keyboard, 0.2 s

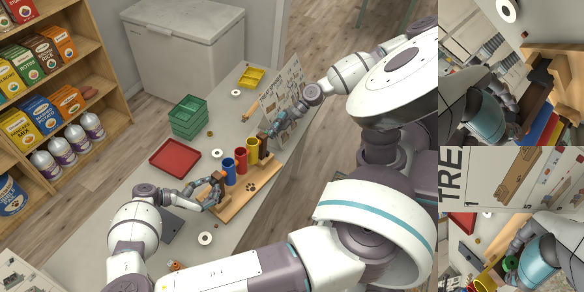R 155 922 847, -69 0 -72, -24 94 24, 9, tips 13 38 153, 29 80 155, 9 54 89. L -82 924 600, 69 0 72, -63 -49 60, 18, tips 22 -36 153, 34 -74 154, 9 -76 154. Base. Camera 1907, -4 76 65, 100 6 0

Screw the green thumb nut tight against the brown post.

R> x9 thumb 3 1 0 index -2 0 0 L> x15
